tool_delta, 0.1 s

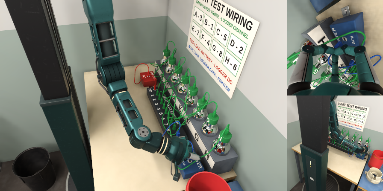R 193 706 470, 66 69 30, -66 34 67, 0, tips 0 -9 137, 5 3 135, -8 5 138. Base. Camera 797, 1 65 76, 100 -1 0

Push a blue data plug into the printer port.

R501501501500500500505t500516487i484491484m520488481 B500500500
